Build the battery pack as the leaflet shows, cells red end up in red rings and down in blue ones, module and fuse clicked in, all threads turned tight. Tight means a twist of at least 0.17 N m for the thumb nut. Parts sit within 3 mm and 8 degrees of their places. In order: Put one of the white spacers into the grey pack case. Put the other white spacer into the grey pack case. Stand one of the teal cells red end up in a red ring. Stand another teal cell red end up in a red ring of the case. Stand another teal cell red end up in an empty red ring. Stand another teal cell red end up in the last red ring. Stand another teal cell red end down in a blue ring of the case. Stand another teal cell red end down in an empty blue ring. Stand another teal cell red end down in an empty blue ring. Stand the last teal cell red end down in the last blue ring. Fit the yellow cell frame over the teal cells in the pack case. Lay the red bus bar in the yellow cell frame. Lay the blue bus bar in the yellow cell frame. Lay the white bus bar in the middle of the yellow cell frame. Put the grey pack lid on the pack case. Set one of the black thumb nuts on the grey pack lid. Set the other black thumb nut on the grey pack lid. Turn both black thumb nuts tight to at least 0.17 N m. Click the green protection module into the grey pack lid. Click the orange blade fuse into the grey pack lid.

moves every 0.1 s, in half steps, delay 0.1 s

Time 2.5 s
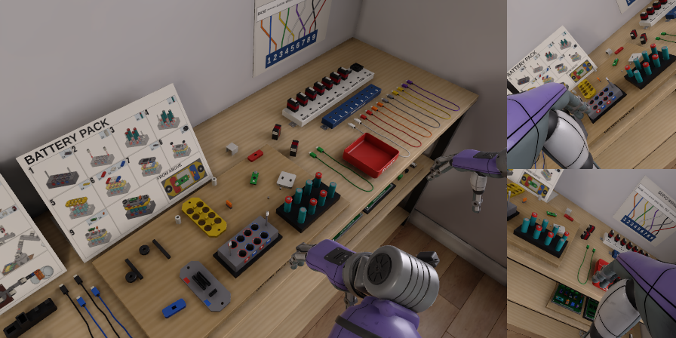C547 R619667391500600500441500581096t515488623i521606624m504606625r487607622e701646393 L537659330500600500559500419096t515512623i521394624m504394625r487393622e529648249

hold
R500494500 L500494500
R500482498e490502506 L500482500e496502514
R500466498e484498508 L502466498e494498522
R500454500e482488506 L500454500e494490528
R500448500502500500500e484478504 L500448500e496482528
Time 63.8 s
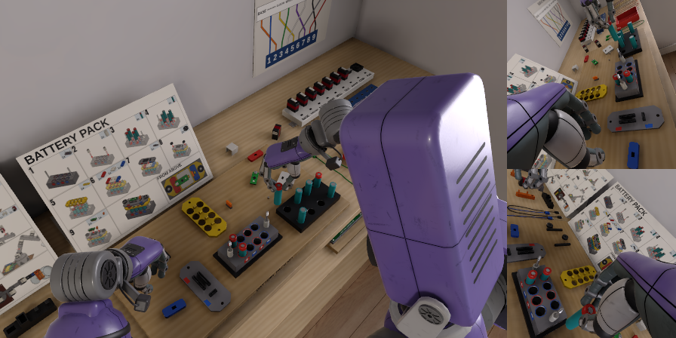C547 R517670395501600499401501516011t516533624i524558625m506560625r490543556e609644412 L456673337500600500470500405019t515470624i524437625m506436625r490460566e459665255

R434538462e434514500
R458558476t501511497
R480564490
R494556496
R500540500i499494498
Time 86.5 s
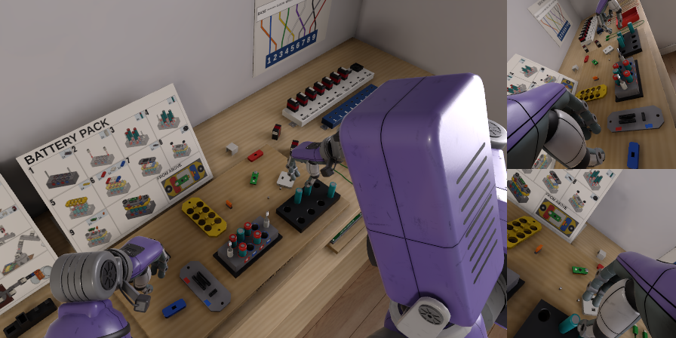C547 R536686415500600500429500571025t515527624i524567626m506567625r490540566e629644407 L456673337500600500470500405019t515470624i524437625m506436625r490460566e459665255

R502544500
R502546500t500502500i500496500m500497500
R500536500t500504500i500493500m500495500
R498524500m500495500
R500514500t500504501i500493500m500495500
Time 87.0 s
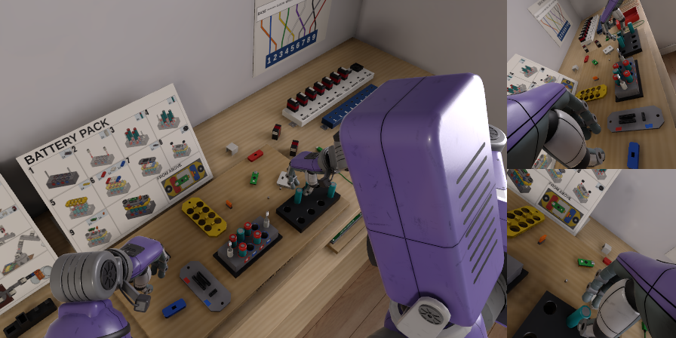C547 R536696416500600500429500571021t515529624i524563626m506565625r490540566e629647406 L456673337500600500470500405019t515470624i524437625m506436625r490460566e459665255

R500506500t500503501i500493500m500495500
R500502500t500505500i499493499m500495500
R500502500t500501499i499498499m500494500
Rt501507498i499496499m500498499
Rt501512497i499495498m500498498r500500498
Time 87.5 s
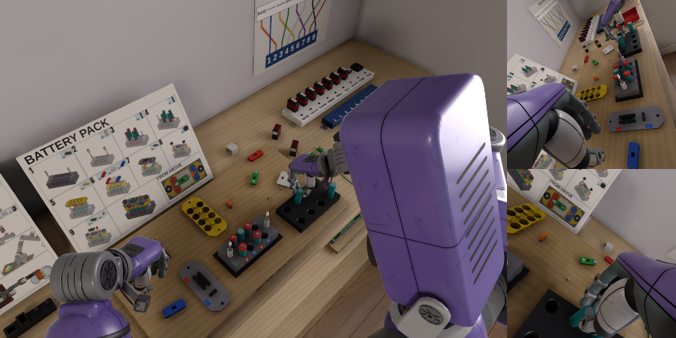C547 R536697416500600500429500571012t515530625i524556626m506558626r490540566e629648406 L456673337500600500470500405019t515470624i524437625m506436625r490460566e459665255

Rr500500497
Ri499494498m500497498r500500497
R500498500m500495498r500500497
R500486500r500500497
R500466500
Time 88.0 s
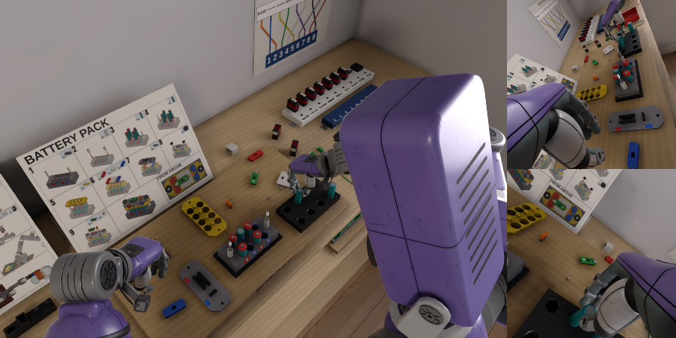C547 R536697415500600500429500571010t515533625i525556626m507560625r490540562e629648406 L456673337500600500470500405019t515470624i524437625m506436625r490460566e459665255

R496436496i498494498r500501497e496478504
R490412490t502511497e484470510
R474406472r500501497e462470516 Le498496498
R460414452t502512497i498493498
R444430434t502513496i498493497m499494497r500501498
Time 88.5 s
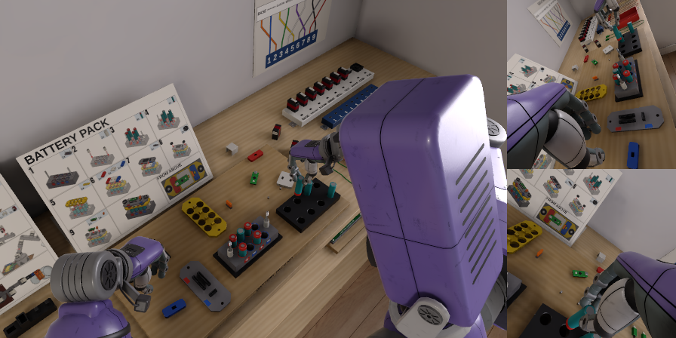C547 R533679412500600500429500571010t515532625i524556626m507559625r490542558e622641409 L456673337500600500470500405019t515470624i524437625m506436625r490460566e459664255

R434450420i498492497
R428462416r500501499
R428466416e378476506
R430470416e384472498
R432478418e386476488
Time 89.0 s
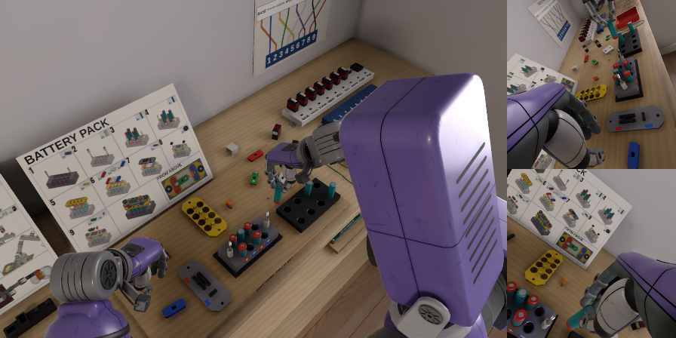C547 R516667391500600500430500571010t515533625i524556626m506559625r490543556e593636412 L456673337500600500470500405019t515470624i524437625m506436625r490460566e459664255

R440504428e404492484
R452536444
R470566464
R486582484
R496576494
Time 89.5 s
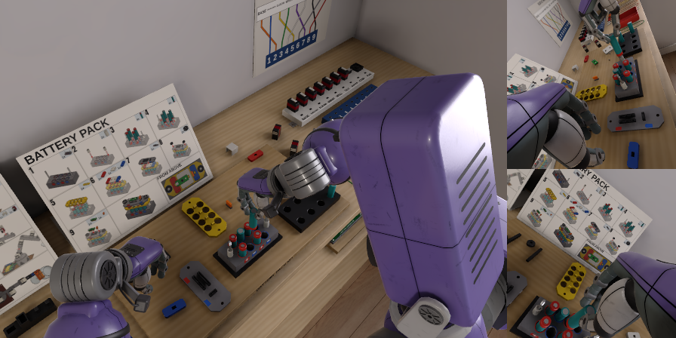C547 R504672376500600500430500571010t515533625i524556626m506559625r490543556e577638409 L456673337500600500470500405019t515470624i524437625m506436625r490460566e459664254

R500558498
R500538500
R500524500
R500514500
R502512500
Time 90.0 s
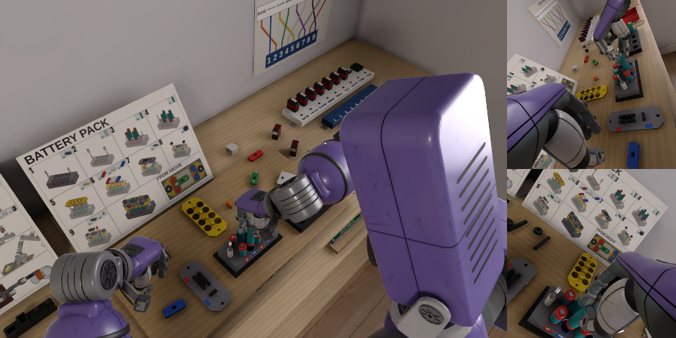C547 R503686376500600500429500571010t515533625i524556626m506559625r490543556e577646408 L456673337500600500470500405019t515470624i524437625m506436625r490460566e459664254

hold
hold
hold
R498500500e498492500
R498502500
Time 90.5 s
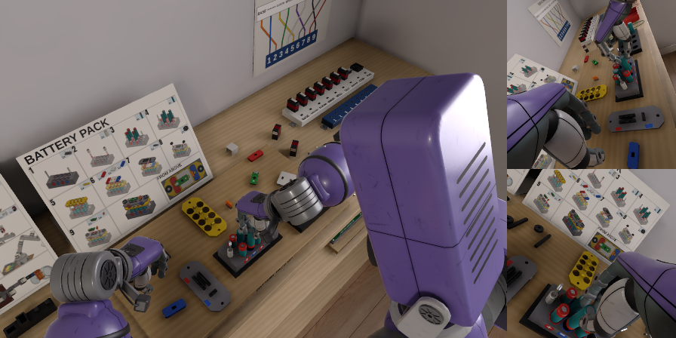C547 R503687376500600500429500571010t515533625i524556626m506559625r490543556e577647408 L456673337500600500470500405019t515470624i524437625m506436625r490460566e459664254

R496504500498500500500
R496506500498500498500
R498506500498500498500
R500508500
R500508500
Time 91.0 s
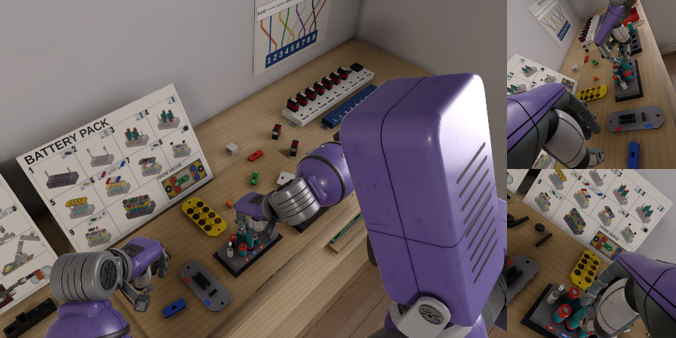C547 R503689376501600499429501571010t515533625i524556626m506559625r490543556e577647408 L456673337500600500470500405019t515470624i524437625m506436625r490460566e459664254

R500508500
R500510500
R500510500
R500512500
R500512500
